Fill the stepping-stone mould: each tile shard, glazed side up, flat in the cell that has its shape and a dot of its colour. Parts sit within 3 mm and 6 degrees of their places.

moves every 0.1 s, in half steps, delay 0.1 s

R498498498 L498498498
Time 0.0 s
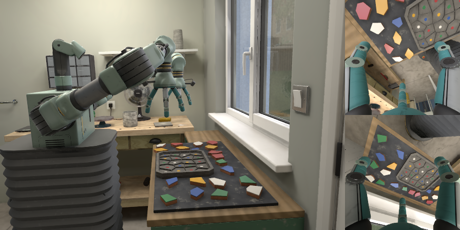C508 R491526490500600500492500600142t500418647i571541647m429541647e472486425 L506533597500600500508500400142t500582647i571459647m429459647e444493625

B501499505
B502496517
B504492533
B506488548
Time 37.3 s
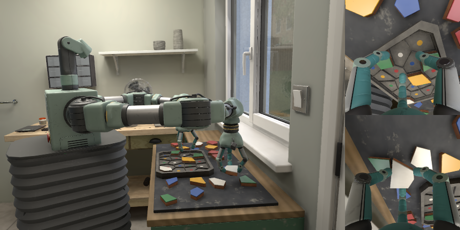C508 R553586491500600500419500558052t500466646i530517646m471517646e514520431 L512587571500600500600500505065t500540647i535480647m465480647e448525600

R419496613500476500500 L486498608500478500500
R421494612500476502500 L487498606500478500500
R423494610500476502500 L487502602500478500500
R427498599500476502500 L487510591500478500500
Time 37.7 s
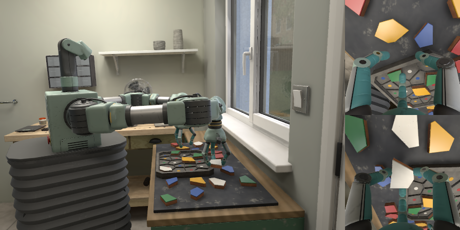C508 R541586510500600500411500546052t500466646i530517646m471517646e515521442 L511588589500600500598500518065t500540647i535480647m465480647e443526607

R437500586502476500500 L487518581502476500500
R450504567502478500500 L490524562502478500500
R465510546502482500500 L493524544502482500500
R478512528500486500500 L494518525500488500500
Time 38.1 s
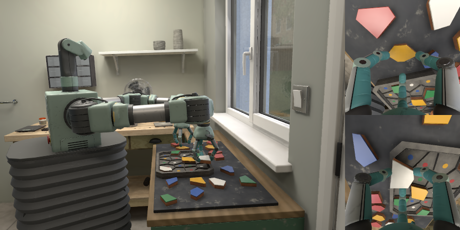C508 R531587524500600500406500533052t500466646i530517646m471517646e516521454 L509591603500600500595500530065t500540647i535480647m465480647e439527611

hold
L496502503
L498498498
hold
hold
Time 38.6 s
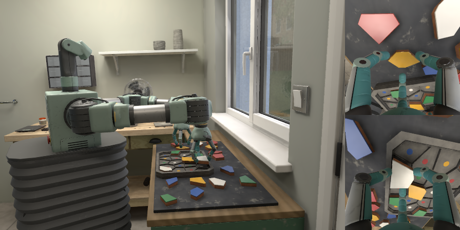C508 R529589527500600500404500529052t500466646i530517646m471517646e516522458 L509593605500600500594500534065t500540647i535480647m465480647e439529612

hold
hold
R500498498
L497498496
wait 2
L498496498
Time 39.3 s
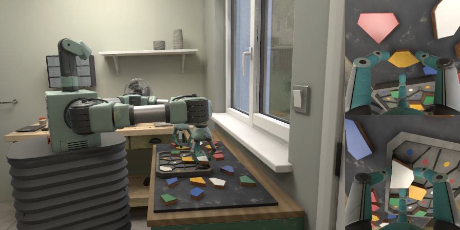C508 R530589527500600500404500529052t500466646i530517646m471517646e516522458 L509593605500600500594500534065t500540647i535480647m465480647e439529611

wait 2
R498504500 L498508498
R498512500 L498518498
R496516501m512491496 L496524499
R496514501 L496522501
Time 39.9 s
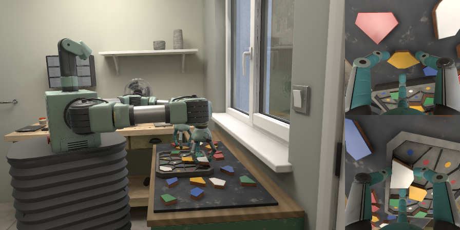C508 R530590527500600500404500529052t500466646i530517646m471517646e516523458 L509595605500600500594500534065t500540647i535480647m465480647e439530611

R498508500 L496514501500498498500
R498502498
R498498498
hold
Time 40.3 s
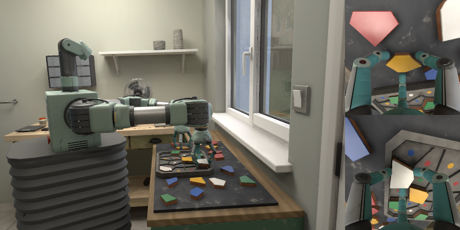C508 R530592527500600500404500529052t500466646i529517646m470517646e516524458 L509598605500600500594500535065t500540647i535480647m465480647e439532611

hold
Rt500508498i491493497m509494497 L498498498t500496500i496502500m504502500
Rt500503499i497498499m503498499 L498500498t500495500i495503500
R498494498t500499500i501500500m499500500 Lt500495500m504502500
Rt500498500i502501500m498501500 Lt500495500i495503500m504503500
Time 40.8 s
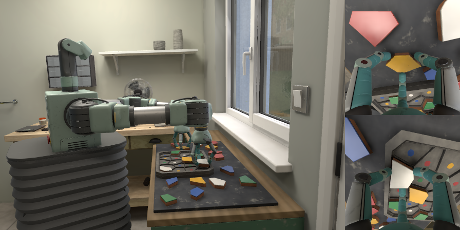C508 R530592527500600500404500529053t500465646i530517646m470517646e516524458 L509598605500600500594500535058t500537647i531482647m467481647e438532611

Rt500497500i502502500m498501500 Lt500495500i495503500m504503500
Rm498501500 Lt500495500i495503500m504503500
Ri502501500 Lt500499500i498501500m501501500
Rm499501500 Lt500495498i493504497m507504498
R498494500 Lt500491497i488507495m512507496
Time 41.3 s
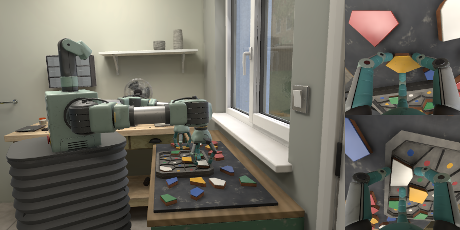C508 R529592527500600500404500529059t500462646i532519646m467518646e516524458 L509598605500600500594500535051t500533647i528483647m470483647e439532611

R498486500t500499500 Lt500488496i485509494m515508494
R493476505 Lt500489497i486508495m515508495
R488472512
R476476528
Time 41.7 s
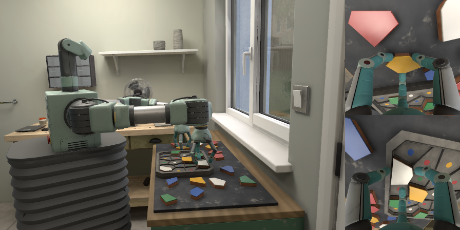C508 R530590527500600500404500529060t500462646i533519646m467519646e516523458 L509598605500600500594500535048t500532646i527484646m471484646e439532611

R465486544
R457492556
R457496556
R463498547
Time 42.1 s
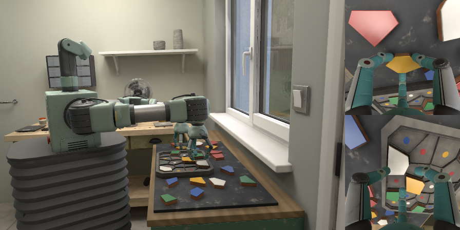C508 R525587534500600500404500529061t500461646i533519646m467519646e515522464 L509598605500600500594500535048t500532646i527484646m471483646e439532611

R473500533
R483502519
hold
hold
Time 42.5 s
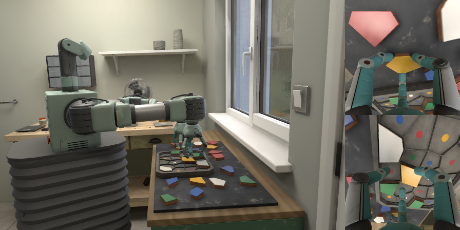C508 R520588541500600500404500529061t500461646i533519646m467519646e514522470 L509598605500600500594500535048t500532646i527484646m471483646e439532611

hold
R498504498
R498510498
R497514496
R497512496
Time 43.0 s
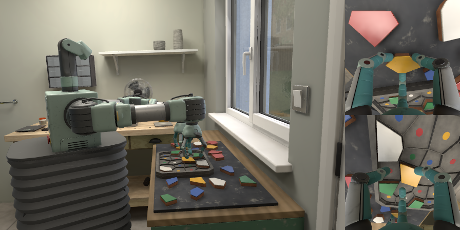C508 R520589541500600500404500529061t500461646i533519646m467519646e514523471 L509598605500600500594500535048t500532646i527484646m471483646e438532611

R499508492
R500502490
R502498486
R502496486
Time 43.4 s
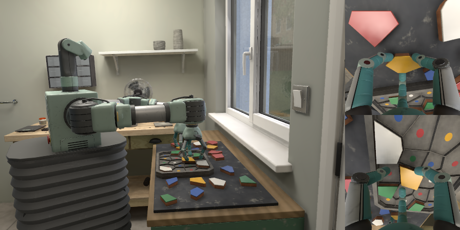C508 R520591540500600500404500529061t500461646i533519646m467519646e514524470 L509598605500600500594500535048t500532646i527484646m471483646e438532611

hold
R499494494
R497486505
R495478509
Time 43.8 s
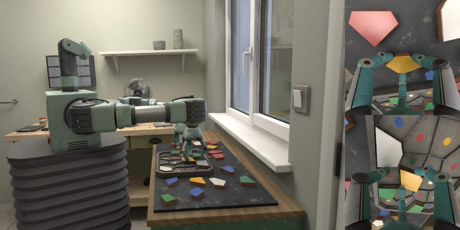C508 R520591539500600500404500529061t500461646i533519646m467519646e515524468 L509598605500600500594500535048t500532646i527484646m471483646e438532611

R496478511
hold
Li486506495m514508495
hold
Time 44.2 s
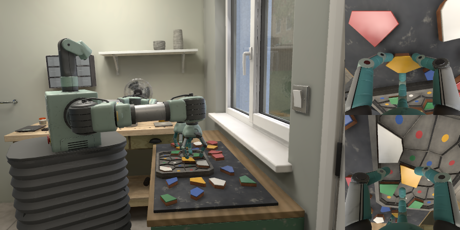C508 R520588540500600500404500529061t500461646i533519646m467519646e514522470 L509598605500600500594500535048t500532646i527484646m471483646e439532611

hold
R507496491500498500500t500501500i498499500m502499500 L498488498
R520494485t500505499i493496499m507497499 L497478496
R538494473500496500500t500501500i498499500m502499500 L501460492500506500500
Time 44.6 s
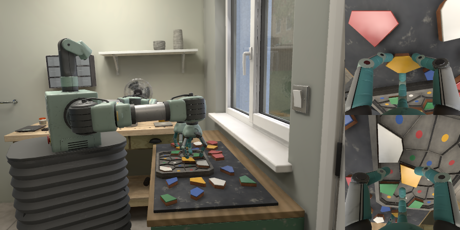C508 R520588540500600500404500529060t500461646i533519646m467519646e514522470 L509598605500600500594500535048t500532646i527484646m471483646e439532611

R555494464502494500500t500506499i493496499m507496499 L505446483500510500500
R572496456502494500500t500499501i502501501m498501501 L515440467500522500500
R583496448500494500500 L526444447500530500500
R590498444500494500500t500498501 L540462424502538500500
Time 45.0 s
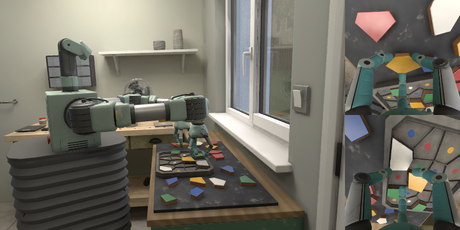C508 R529587535500600500403500526049t500466646i528516646m472516646e515521465 L510591603500600500595500530048t500532646i527484646m471483646e440527611

R590498442500492498500 L549480407502540500500
R588502445i501501500 L554492396500540502500
R583506448500494498500 L554496396500540500500
R573514453500494500500 L549498407500540500500
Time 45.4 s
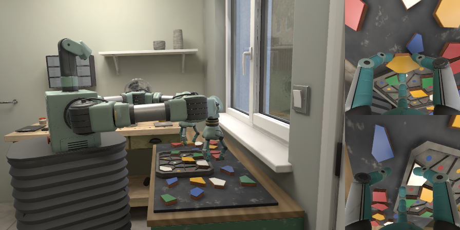C508 R544588526500600500402500522055t500464647i531518647m469518647e516521461 L518586589500600500600500508048t500532646i527484646m471483646e448524600

R560520460500492500500 L540502422500540498500
R542522473 L529508442500536498500
R528520483500496498500 L516512463500528498500
R513514492 L507510481500518500500
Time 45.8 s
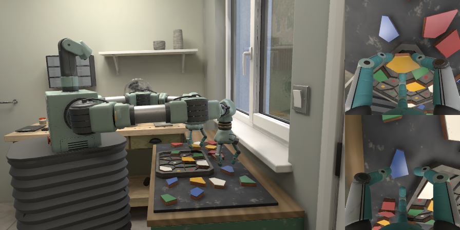C508 R556591518499600500402499518056t500464647i531518647m469518647e516523460 L526587575500600500599500485048t500532646i527484646m471483646e456524587

R504506497500498498500
L495500497
hold
R496496499
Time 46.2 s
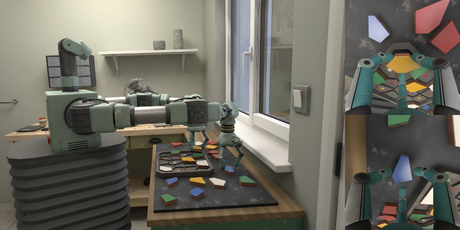C508 R558593517500600500401500517056t500464647i531518647m469518647e516524460 L528589572500600500597500477048t500532646i527484646m471483646e457525583

hold
hold
hold
R494496503 L492498501
hold
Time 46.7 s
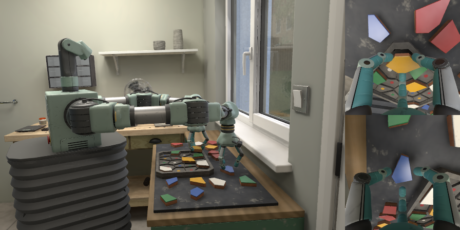C508 R558593517500600500401500517056t500464647i531518647m469518647e516524460 L527589572500600500597500477048t500532646i527484646m471483646e457525584

hold
L494496501
hold
R496496499
hold
R496502499 L494500501
R496510501 L496508501500502500500
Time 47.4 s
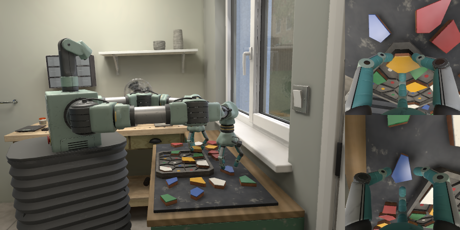C508 R557593517500600500401500517056t500464647i531518647m469518647e516524460 L527589572500600500597500477048t500532646i527484646m471483646e457525584

R496518501 L496514501
R496520501 L496516501
R496516499 L494512501
hold
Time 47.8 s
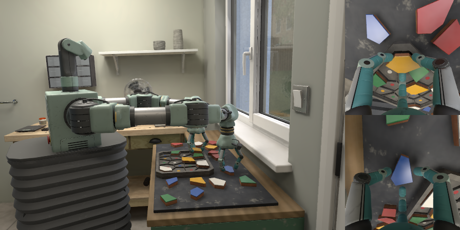C508 R557596517500600500401500517056t500464647i531518647m469518647e516526460 L527592572499600500597501476048t500532646i527484646m471483646e457526584

L494500501
L496496501500500498500
hold
hold
R498498500t500505500i496498500m504498500 Lt500492498i490505497m511506497
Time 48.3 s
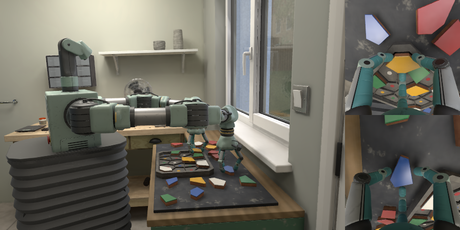C508 R557597517500600500401500517056t500464647i531518647m469518647e516526460 L527592572500600500597500476048t500532646i527484646m471483646e457527584

Rt500506500i495497500m505497500 Lt500497499i496502499m504502499
R496498501t500506500 Lt500501500i501500500m499500500
R496498501t500506500i495497500m505497500 Lt500502500i502499500m498499500
Rt500501500i495497500m501500500 Lt500503500i503498500m498499500
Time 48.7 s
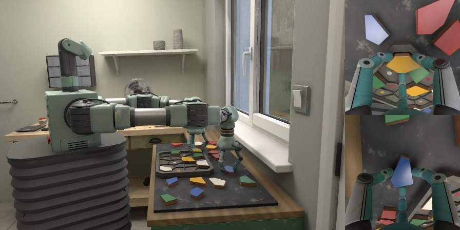C508 R557597517500600500401500517047t500469647i527516647m473516647e516527460 L527592572500600500597500476051t500533647i528483647m469483647e457527584

Rt500504498i495497498m506497498
Rt500509497i490494496m511493496 L494496501t500502500i502499500
Rt500513495i486492493m515491493
Ri486492494 Lt500501500i501500500
R496492501i487492495m514491494 L494492499
R496484501 L494484499
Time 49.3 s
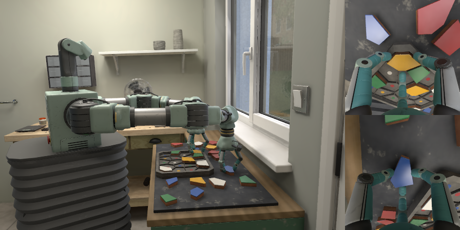C508 R557598517500600500401500517043t500470646i525515646m474515646e516527460 L527592573500600500597500476056t500536647i531482647m468482647e457527584

R494470501500498500500 L492476503500504500500
R488452504500492500500 L489470510500508500500
R480442513500480500500 L483474521500510500500
R468440526500468500500 L477484532500512500500
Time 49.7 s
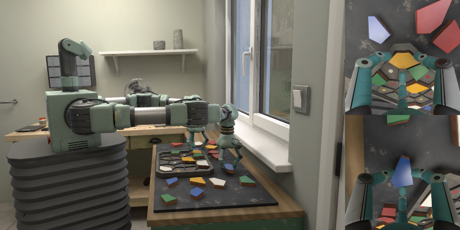C508 R557594518500600500401500516043t500471646i525515646m474515646e516525460 L527589573500600500597500474057t500536647i531482647m468482647e457525585

R452454540500458500500 L471492543500514500500
R436470553498452500500 L468496550500516500500
R425486563498450500500 L466496554500516500500
R420494568500450500500 L467498556500514500500
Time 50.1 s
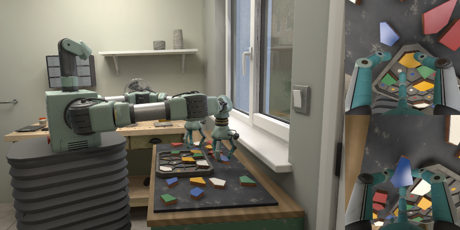C508 R551586523500600500400500494043t500471646i525515646m474515646e515519462 L523587579500600500594500467057t500536647i531482647m468482647e453523592

R416496569500450500500 L465498557500514500500e474508541
R417496571500450500500 L465498557500516500500
R417496571500450500500 L465498555500516500500
R417498571500452500500 L465498557500516500500
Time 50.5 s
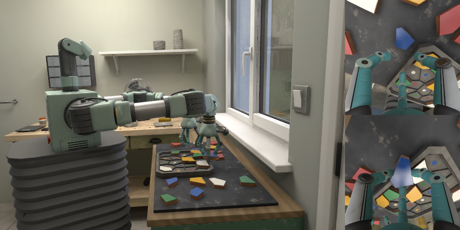C508 R538586535500600500406500465043t500471646i525515646m474515646e514518469 L519587589500600500591500459057t500536647i531482647m468482647e448523600

R418498568500452500500i488491495m513490495 L467498556500514500500
R420496566502452500500 L467496556500514500500
R427496561502450500500 L466496554500514500500
R436496553502450500500 L466496554500516500500
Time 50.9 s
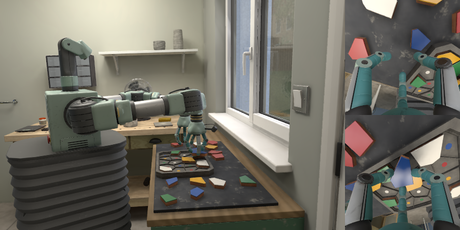C508 R524586547500600500420500440043t500470646i525515646m474515646e512517478 L513588599500600500587500451057t500536647i531482647m468482647e443523607

R450498541500450500500 L466496554500516500500
R464500526500450500500 L466496554500516500500
R478500516500438500500 L466498554500514500500
R489498506500418500500 L466498554500514500500
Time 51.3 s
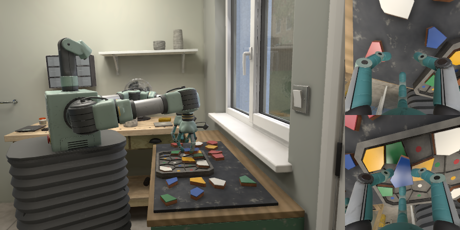C508 R515586556500600500441500419043t500470646i525515646m474515646e509516486 L508587608500600500582500443057t500536647i531482647m468482647e438522613

R496496501500398500500 L468500552500514500500
R498496498500386500500 L468504550500516500500
R499496496500380500500 L471510545500516500500
R499498496500380500500 L474518541502516500500
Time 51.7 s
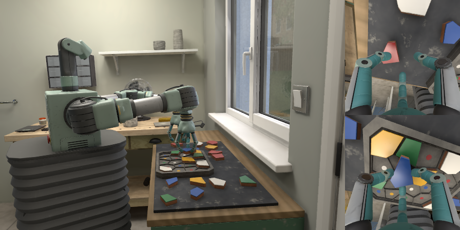C508 R514586557500600500490500401043t500470646i525515646m474515646e509514487 L503588618500600500577500436057t500536647i531482647m468482647e432522617

R499500496500394500500 L481522532502514500500
R498508498500422500500 L485522521500512500500
R500510498500454500500 L490516512500508500500
R499508496
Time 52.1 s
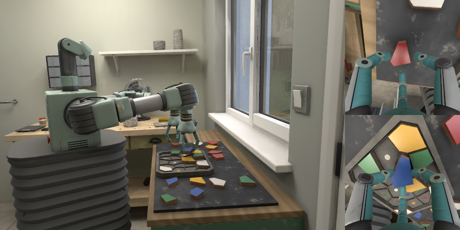C508 R514587557500600500550500413043t500470646i525515646m474515646e508513488 L500592624500600500571500430057t500536647i531482647m468482647e429524620

L496502499
hold
hold
hold
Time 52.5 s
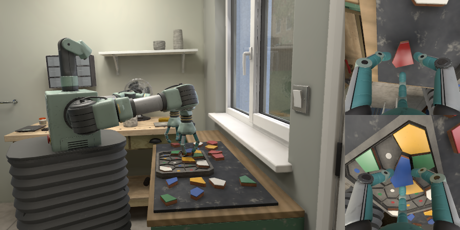C508 R514588557500600500558500418043t500470646i525515646m474515646e508513488 L499593625500600500570500428057t500536647i531482647m468482647e429525620

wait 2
L501496496
R501498494 L503496493
hold
R499498496500498500500 L499496494
hold
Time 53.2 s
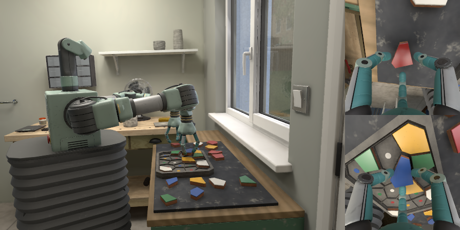C508 R515588556500600500557500418043t500470646i525515646m474515646e508513487 L500593625500600500570500428057t500536647i531482647m468482647e430525620

R498496498
hold
Ri488490495m512490495
R499502496 L497504496
R499508496 L497516496
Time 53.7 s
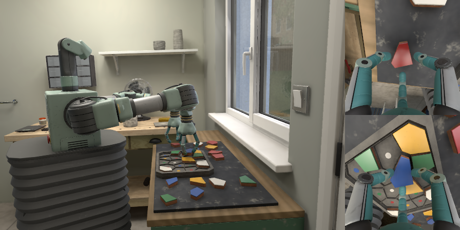C508 R515588556500600500558500419043t500470646i525515646m474515646e508513488 L500593625500600500570500429057t500536647i531482647m468482647e429524620

R499512496 L497522496
R500510498 L500522498
R498506498 L500514498
hold
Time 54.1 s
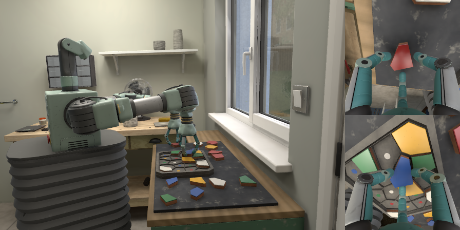C508 R515590556500600500558500419043t500470646i525515646m474515646e508515488 L500596625500600500570500429057t500536647i531482647m468482647e430527620

R497500496
L497498496
hold
hold
Rt500508498i492494497m508493497 L497498496t500495500i495503500m505502500
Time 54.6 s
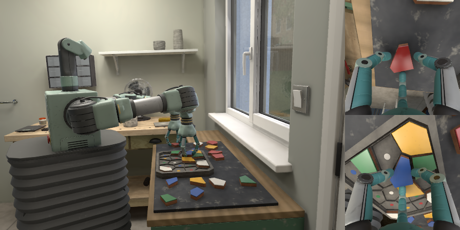C508 R515591556500600500558500419043t500470646i525515646m474515646e508515488 L500598625500600500570500429057t500536647i531482647m468482647e430527619

R499494496t500502499i498498499m502498499
Rt500499500i501500500m499501500 L497498496t500495500
Rt500498500i502501500m498501500 Lt500495500i495503500m504503500
R498496498t500498500i503501500m498502500 Lt500495500i495503500m504503500
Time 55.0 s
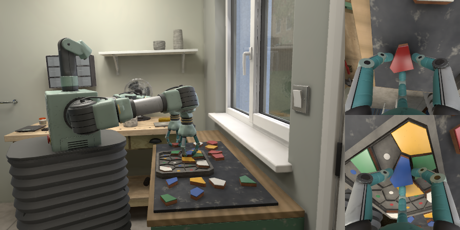C508 R515591556500600500558500419046t500468647i527515646m473515647e509515488 L500598625500600500570500429047t500531647i527484647m472484647e430527619

Ri502501500m498501500 Lt500501500i499500500m504503500
Ri502501500 Lt500496499i495503498m505503498
Ri501501500 Lt500492497i490506496m510505496
R499494496t500497500i503502500m497502500 L498494498t500487496i485509494m514507494
R499486496502502500500 L497486496
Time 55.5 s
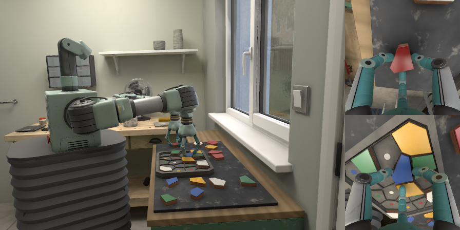C508 R515591556500600500558500419051t500466647i529517647m471517647e508515488 L500598625500600500570500429043t500529647i526485647m475485646e430527619

R503478491502508500500 L499470494500504500500t500489496
R506478485502516500500 L498452488500508500500i485509494
R516482473500526500500 L500442478500518500500
R526490461500532500500 L504438461502530500500
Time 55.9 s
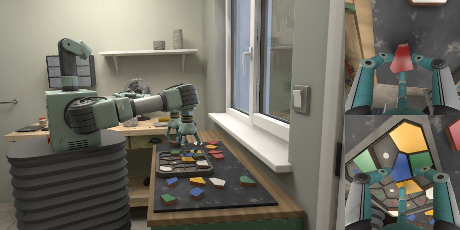C508 R515588555500600500553500415057t500464647i532518647m468518647e509513486 L500593624500600500568500427042t500529646i526485647m475485646e430525620

R538494449500536500500 L508450440500540500500
R545498440500536500500 L511468421500546500500
R548498433500536500500 L513486407500546500500
R549498431500536500500 L514494400500548500500e532502474
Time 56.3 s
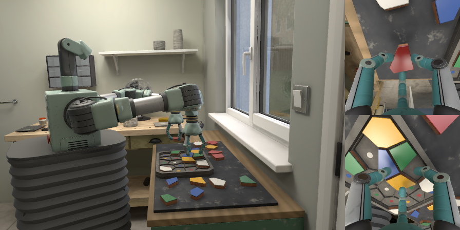C508 R522587547500600500535500406057t500464647i532518647m468518647e511513479 L501586614500600500550500413042t500529646i526485647m475485646e430520619

R549498431500536500500 L515496396500548500500e536506472
R549498431500538500500e514510449 L515496396500548500500
R548496433500538500500e512510451 L515496396500546500500
R548500433500538500500e510518452 L513500396500546500500
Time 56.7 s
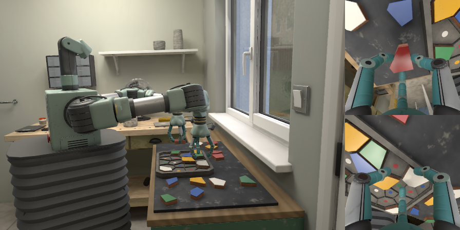C508 R530587536500600500514500401057t500464647i532518647m468518647e514513469 L504586597500600500524500403042t500529646i526485647m475485646e435519615

R548496433500536500500 L513496396500546500500
R550496433500536500500 L515496396500546500500
R548498433500536500500 L513498398500548500500
R550498433500536500500 L513498398498548500500
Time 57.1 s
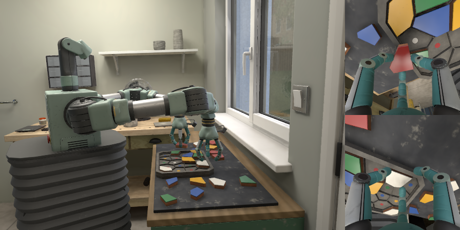C508 R539587525500600500493500400057t500464647i532518647m468518647e515514460 L507586580500600500497500400042t500529646i525485647m475485646e441519609

R548498433500536500500 L513496398498548500500
R548498433500536500500 L513496398500546500500
R548496435500538500500 L513496398500546498500
R548496435500538498500 L513498398500546498500
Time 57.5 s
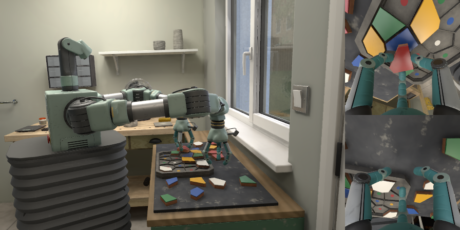C508 R547588513500600501472501404057t500464647i532518647m468518647e516515451 L509586563500600500469500405042t500529646i525485647m475485646e448518600

R548496435498538498500 L514498400500546500500
R548498435498536498500 L514498400500546500500
R548498435500536500500 L514496400500546500500
R546498436500536500500 L511496399500548498500
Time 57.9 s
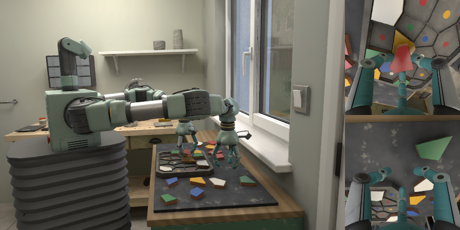C508 R556588502500600500451500413057t500464647i532518647m468518647e515516445 L512586545500600500445500417042t500529646i525485647m475485646e455518589

R546498436500536500500 L512496401500548498500
R544502438500536500500 L512496405500548500500
R539510443500538500500 L512498413500546500500
R535518452500538500500 L510500423498546500500
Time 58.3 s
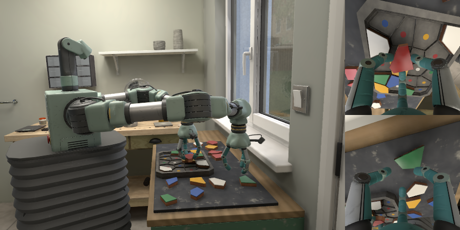C508 R564588491500600501434500425057t500464647i532518647m468518647e515517441 L514586529500600500424500435042t500529646i526485647m475485646e460517575

R526522461500534498500 L507506442498544498500
R518522475498530498500 L503512459500538500500
R508516485498522498500 L500512476500528500500
R503508493
